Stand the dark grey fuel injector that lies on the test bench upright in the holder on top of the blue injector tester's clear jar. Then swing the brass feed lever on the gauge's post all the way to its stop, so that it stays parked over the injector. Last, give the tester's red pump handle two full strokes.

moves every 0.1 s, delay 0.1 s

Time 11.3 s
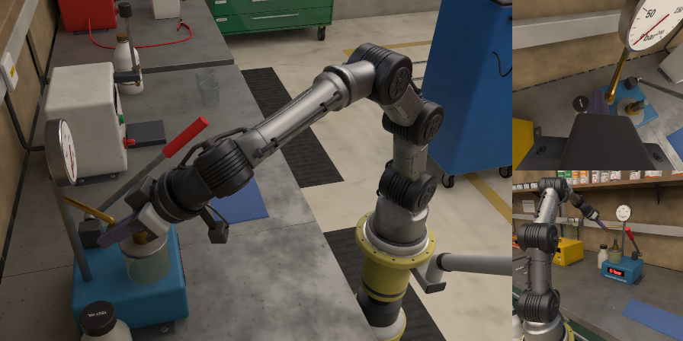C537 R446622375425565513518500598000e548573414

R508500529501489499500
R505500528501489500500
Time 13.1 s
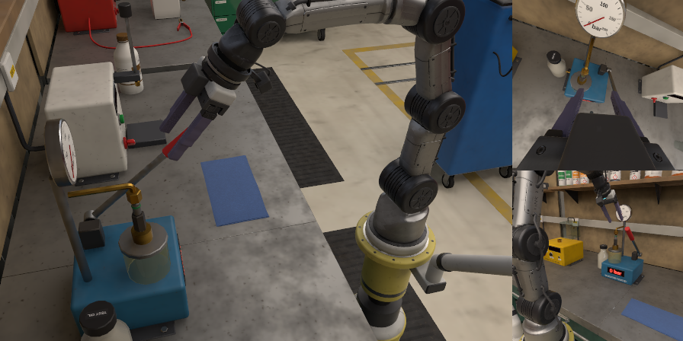C537 R465604413442581499464475590052e571561438

R490527543511491492496
R497530533507495496500
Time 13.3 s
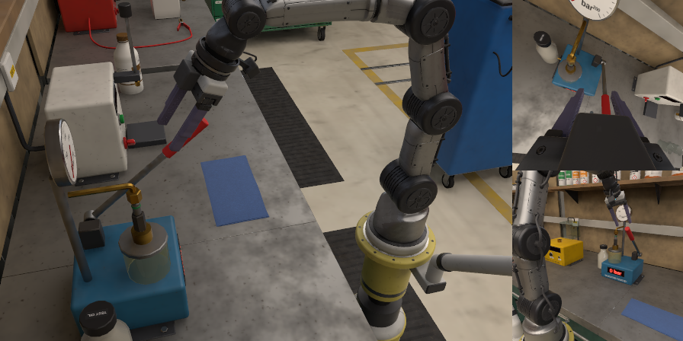C537 R463608423448585502455471585052e567561439

R504528524503499499488
R509522517
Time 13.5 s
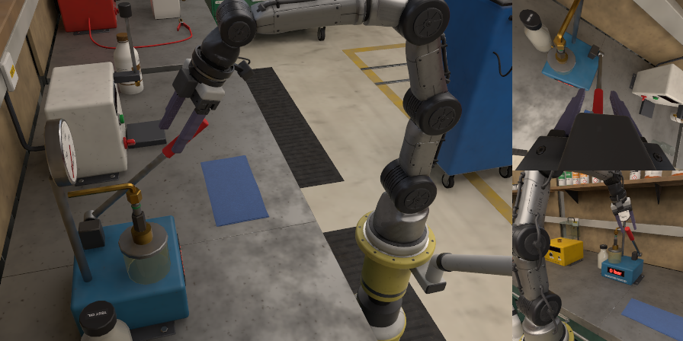C537 R463615430450586504452468582041e566561439

R509518512500500500460
R506509507
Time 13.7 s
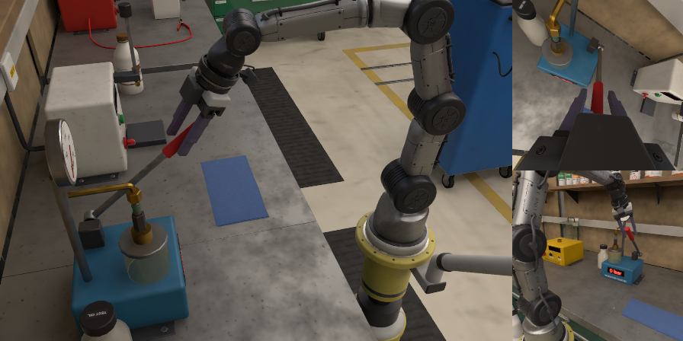C537 R465620433450586504453468582033e568561440

R502503503
R501501501
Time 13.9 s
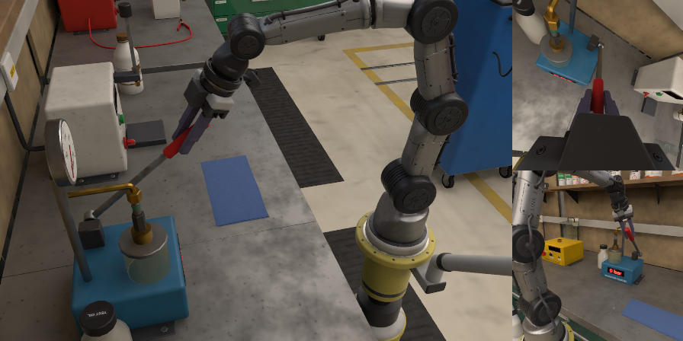C537 R466621434449586504453468582022e570561441

R501501501500500499500
hold
hold
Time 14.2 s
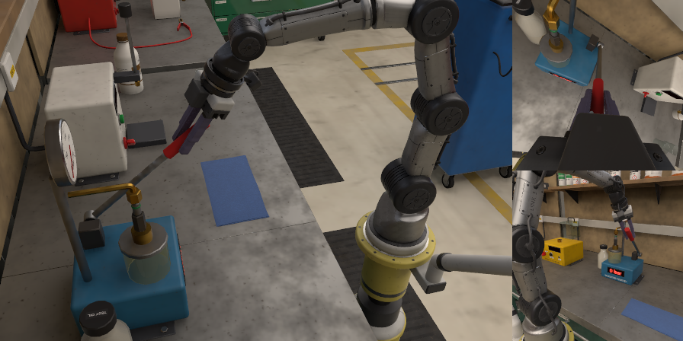C537 R466621434449586505453468582022e570561441

R506509502499500504500
R511518504498500509500
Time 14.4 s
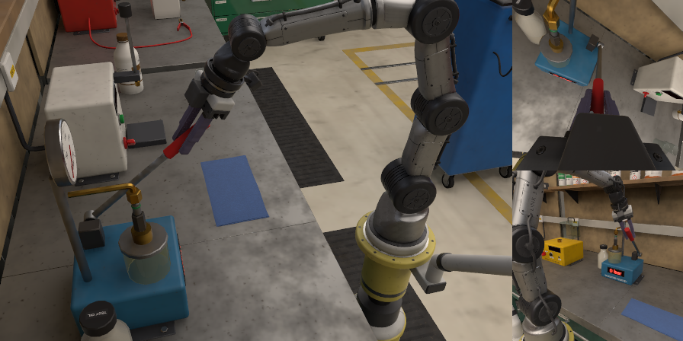C537 R466622434448585505454467582022e570561441

R514525504497500512500
R515530505496500514500
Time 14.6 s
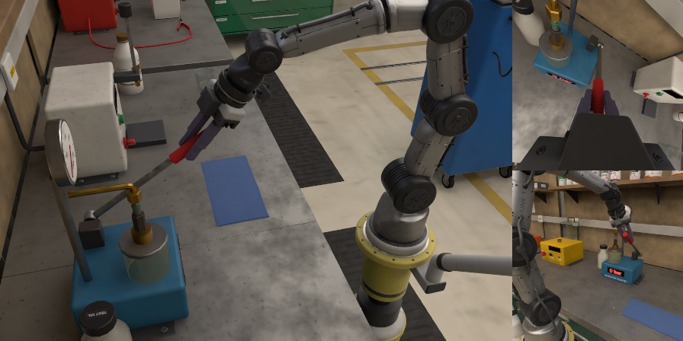C537 R469626435440580503457465583022e576562441

R514534505496500515500
R512533505496501514500
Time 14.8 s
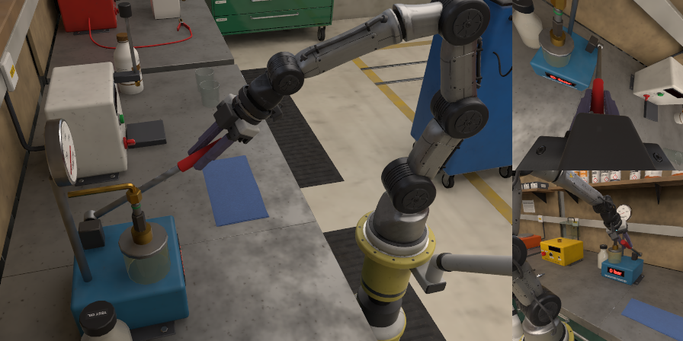C537 R472633436430571500461462584022e583563442

R508527504496501510500
R505521503497501506500
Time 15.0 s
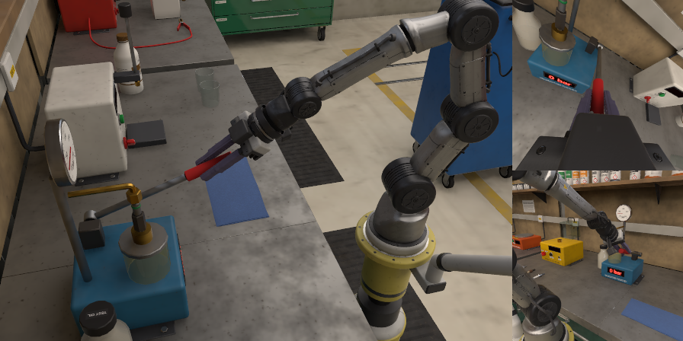C537 R475639436422562498466460585022e587565442

R504518502498501505500
R504520502498501506500
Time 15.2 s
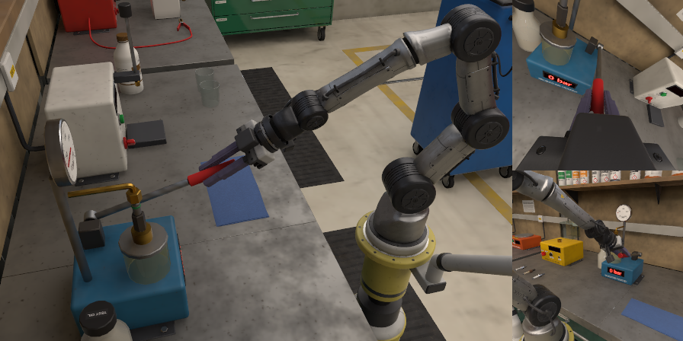C537 R475643437419558497468460586022e590570442

R504520502498500506500
R503519502498500505500
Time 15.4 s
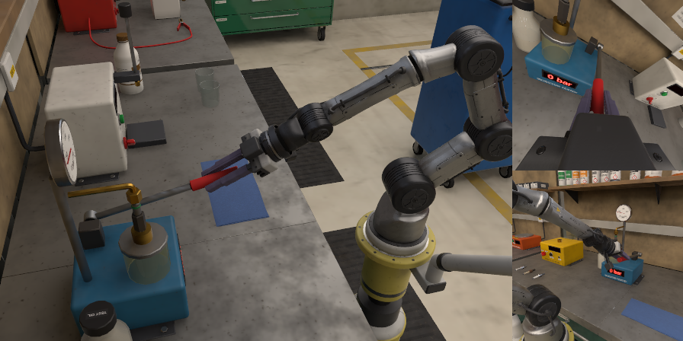C537 R476646437415553496470459586022e594579443

R502515501498500503500
hold
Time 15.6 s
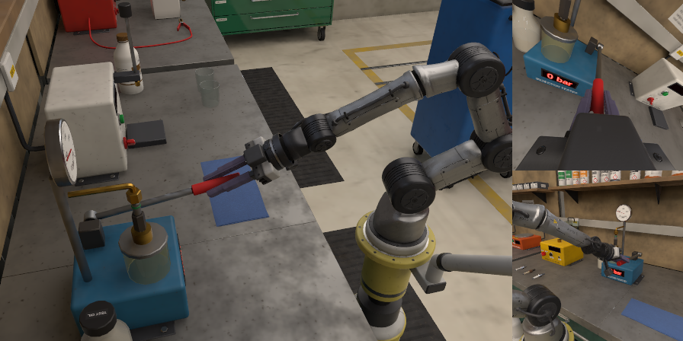C537 R476649437413548495472459587022e597587443

R501503501500501496500
R500496501501501493500
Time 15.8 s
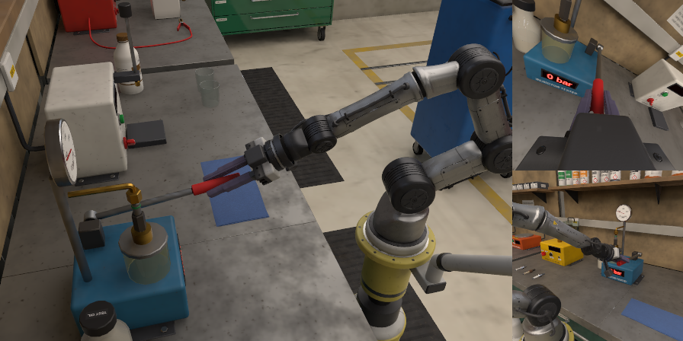C537 R476649437413548495472459587022e597587443

R499489501501501490500
R498489501502501490500
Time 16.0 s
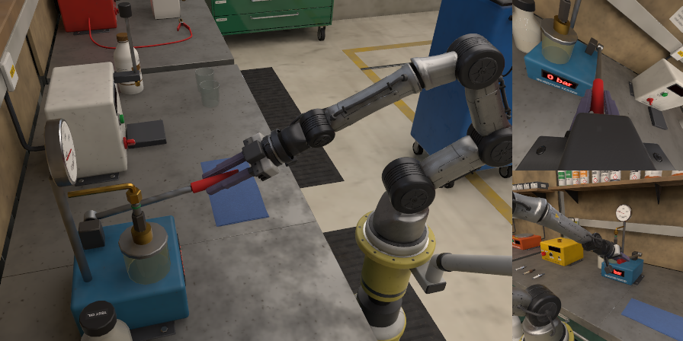C537 R476646437415552495470459586022e596583443

R498489501502501490500
R498490501502501490500e482467499
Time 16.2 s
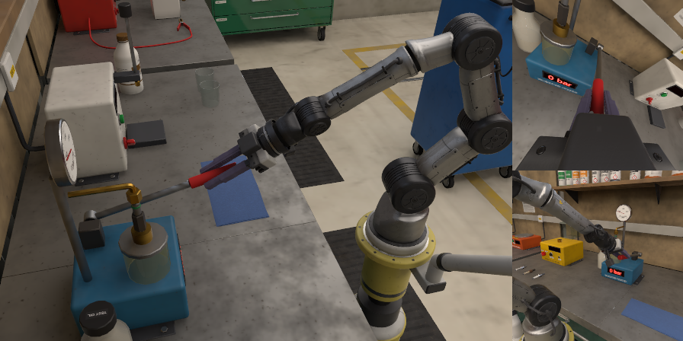C537 R475643436418557496468460586022e592574442

R497490501502501491500e485475499
R496487501502501489500e487482500
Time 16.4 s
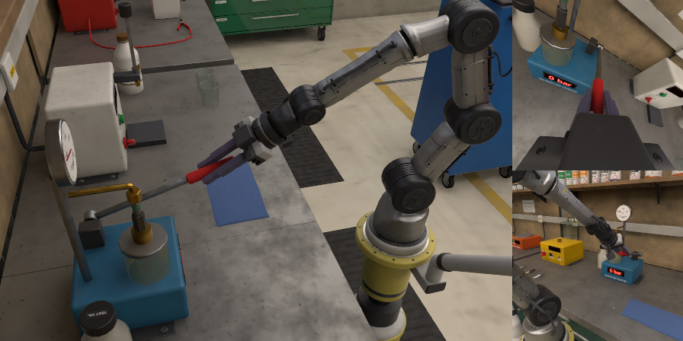C537 R475639436422562497466460585022e588566442

R492479500503501485500
R489474498504501482500
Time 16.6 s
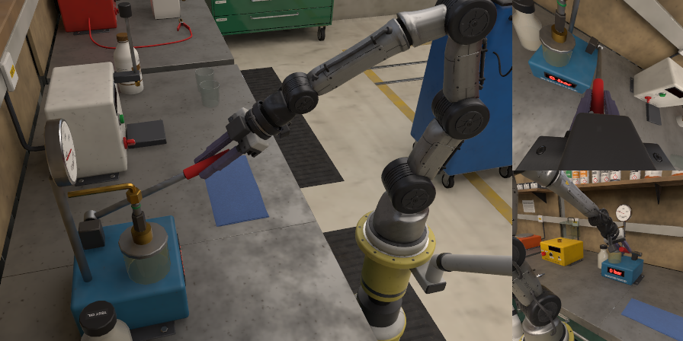C537 R473635436427568499463462584022e586562442

R486472497504500482500
R486475497504500484500
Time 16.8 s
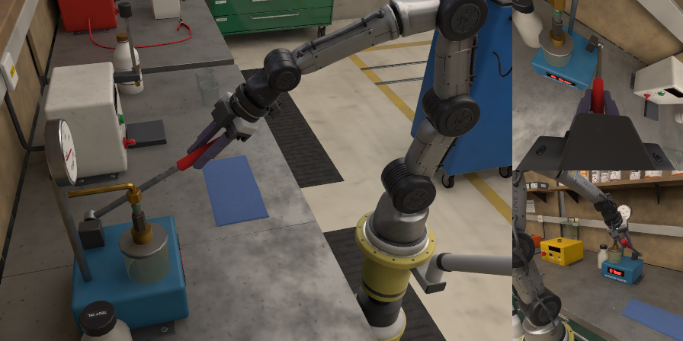C537 R470629435437577502458464583022e582561442

R488481498502500488500
R492488498501500492500
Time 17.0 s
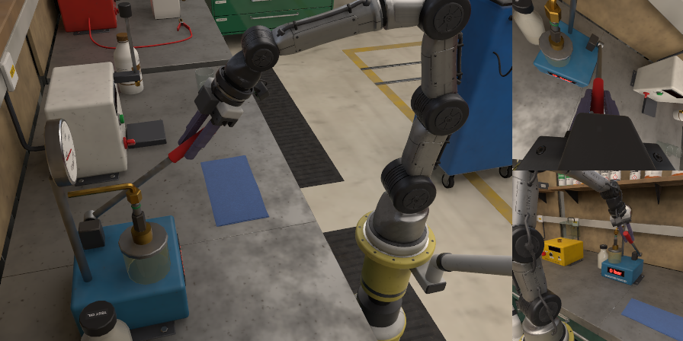C537 R467623435446584504455466583022e574560441

hold
R501502501499500501500
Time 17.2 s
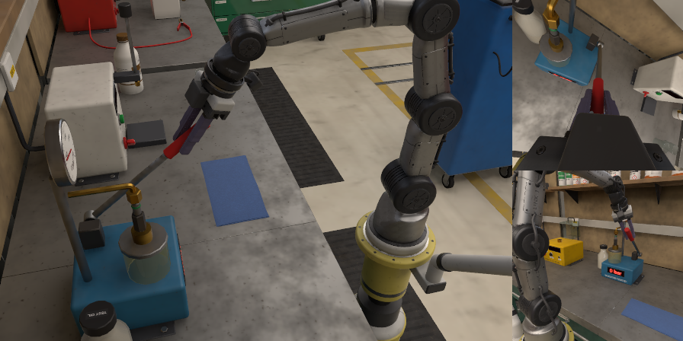C537 R466621434449586505453468582022e570560441

R507511502498500506500
R511520503497500510500
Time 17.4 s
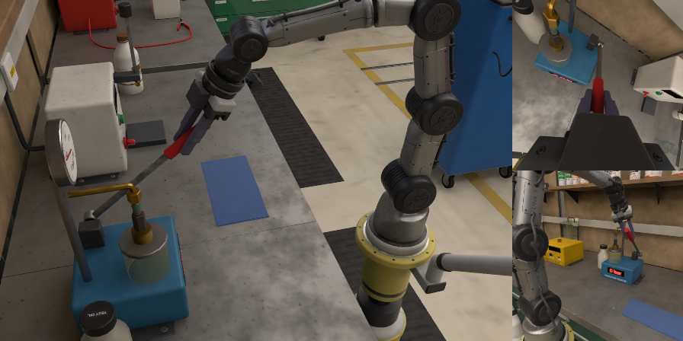C537 R467622434447585505454467582022e570560441

R514527504496500514500
R514531504496500515500
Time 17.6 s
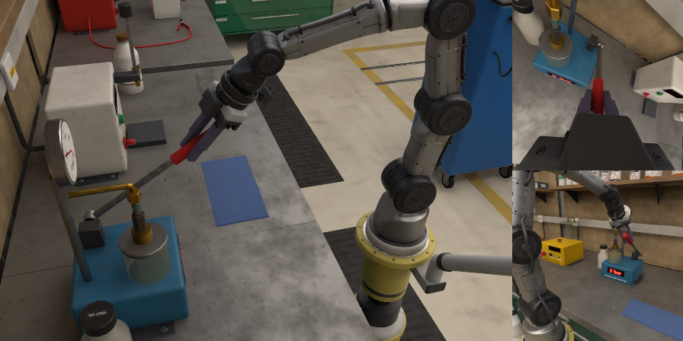C537 R470627435439579503457464583022e576560441

R512531504496500514500
R510529504496501512500
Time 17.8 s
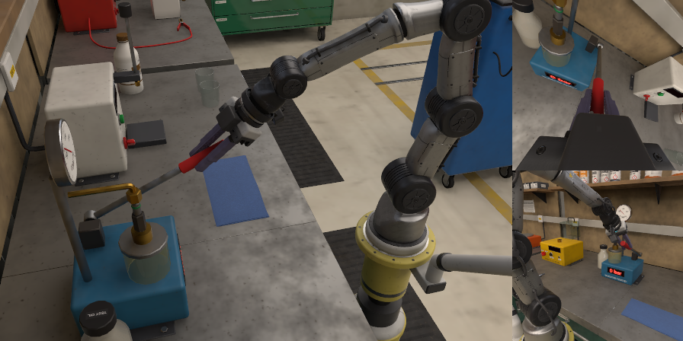C537 R473634436429570500462461584022e583561442

R507524503497501509500
R505519502497501506500
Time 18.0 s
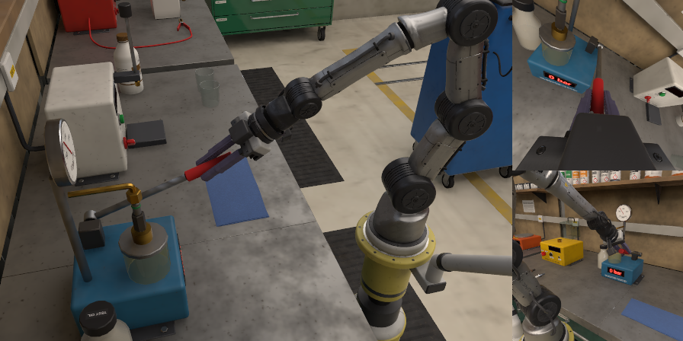C537 R475639436422563498465460585022e586563442

R504518502497501505500
R504518501497501505500
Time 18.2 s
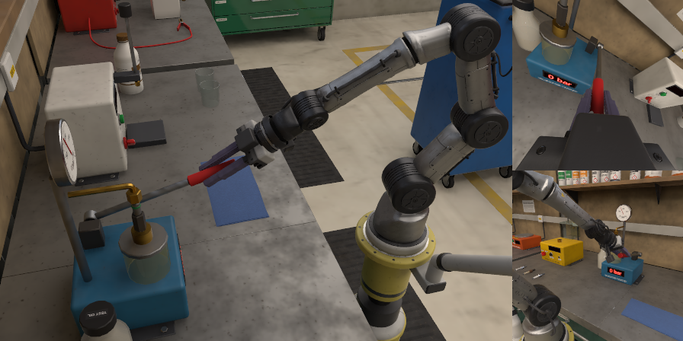C537 R475643437419558497468459585022e590570442

R504518501498500505500
R503519501497500506500
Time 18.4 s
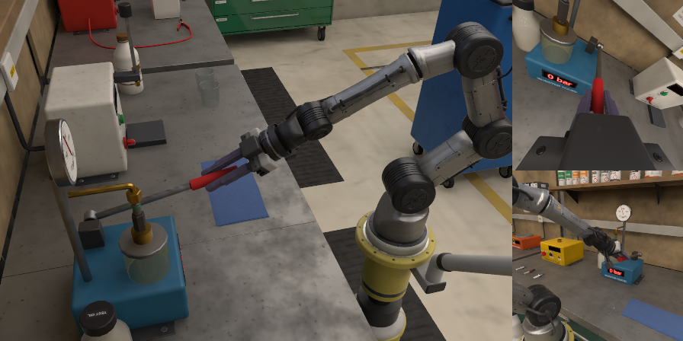C537 R476646437416554496470459586022e593578443

R502518501498500505500
R501512501498500502500
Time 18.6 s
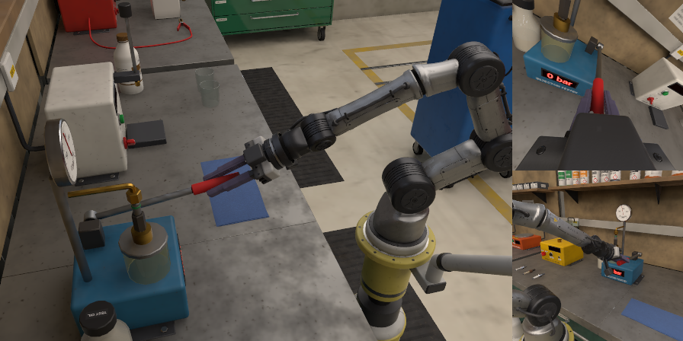C537 R476649437413548495472458587022e597586443

R501508501499501498500
R501501501499501495500
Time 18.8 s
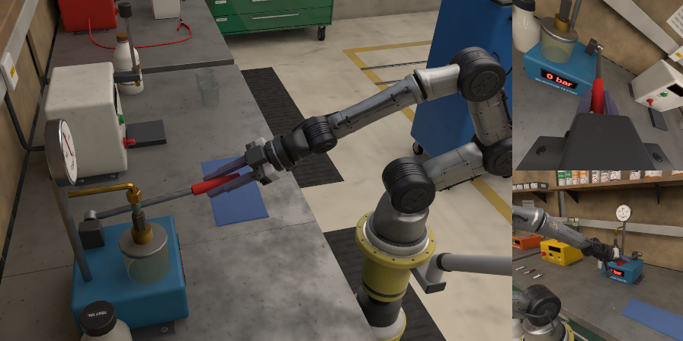C537 R476649437412548495472458586022e598589443

R500493500501501491500
R499488500501501489500
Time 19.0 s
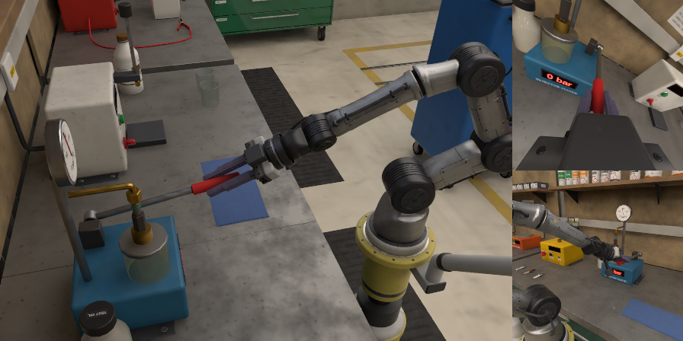C537 R476647437414550495471459586022e597586442

R499491500501501490500
R499491500501502491500
